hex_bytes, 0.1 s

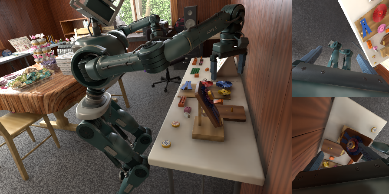R 278 279 667, -1 100 0, -95 0 -30, 110. L 51 306 1315, 2 97 -24, 36 -23 -90, 110. Base. Camera 560, -6 45 89, 99 13 0

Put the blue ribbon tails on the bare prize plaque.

8008008008008008000008868828D47C17BE702000800800800
